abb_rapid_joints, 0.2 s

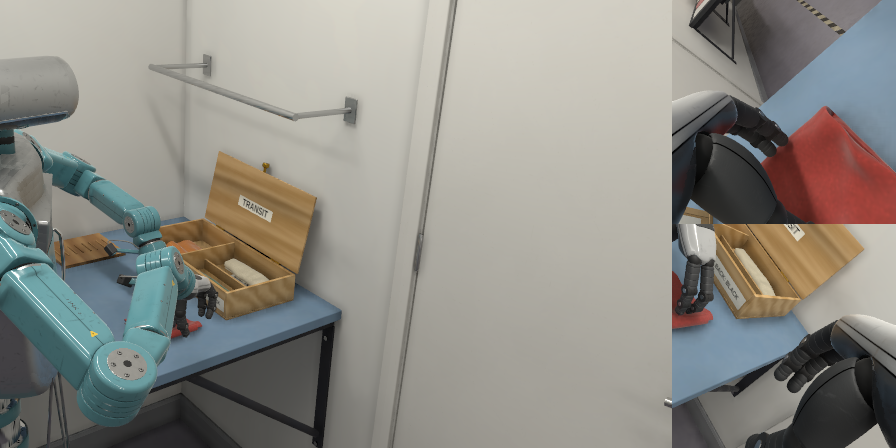R joints 56 50 -62 136 45 -62 31, 403 -86 952, 12 13 -98, 66 73 17, 52, tips 15 13 124, 21 80 125, 4 80 125. L joints 47 62 -69 126 58 -46 0, 368 162 840, 0 -1 -100, -47 88 -1, 83, tips 15 3 124, 21 -95 126, 4 -95 126. Torso joints 303. Base. Camera 191 -1362 1675, 34 87 -36, 94 -33 9
T_ROB_R: MoveAbsJ [55.7,50.4,-61.9,136.0,44.9,-62.3,31.3], vmax, fine, tool0;
T_ROB_R: g_MoveTo 52.0;
T_ROB_R: Set_thumb [14.8,13.1,124.2];
T_ROB_R: Set_index [21.2,80.2,125.4];
T_ROB_R: Set_middle [3.7,80.0,125.4];
T_ROB_L: MoveAbsJ [46.8,61.8,-68.9,126.1,57.6,-45.9,-0.1], vmax, fine, tool0;
T_ROB_L: g_MoveTo 83.0;
T_ROB_L: Set_thumb [14.9,2.5,124.5];
T_ROB_L: Set_index [20.9,-95.4,125.6];
T_ROB_L: Set_middle [4.2,-95.5,125.7];
Set_torso [303.4];
Set_base [0.0,0.0,0.0];

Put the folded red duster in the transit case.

T_ROB_R: g_MoveTo 52.1;
T_ROB_R: Set_thumb [14.9,12.9,124.2];
T_ROB_R: Set_index [21.2,80.0,125.4];
T_ROB_R: Set_middle [3.7,80.1,125.4];
T_ROB_L: MoveAbsJ [46.3,61.5,-69.2,125.4,57.1,-45.3,-0.4], vmax, fine, tool0;
T_ROB_L: g_MoveTo 82.7;
T_ROB_L: Set_index [20.9,-95.6,125.6];
T_ROB_L: Set_middle [4.2,-94.9,125.7];
